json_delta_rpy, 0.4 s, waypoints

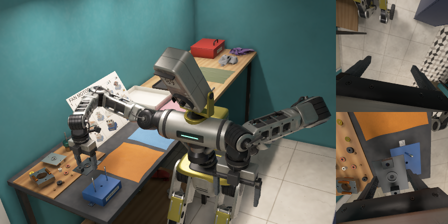R 300 -400 138, 0 0 -100, 1 100 0, 78. L 364 270 265, 0 0 -100, 0 100 0, 110. Base. Camera 1102 480 970, -76 -44 -47, -47 88 -7

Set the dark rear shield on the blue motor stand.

{"right": {"position": {"x": 1.3, "y": 60.7, "z": -3.7}, "grip": 0.63}, "left": {"position": {"x": -0.2, "y": -0.1, "z": 0.2}}, "base": {"forward": -0.2, "left": 0.0, "turn_left": 0.0}}
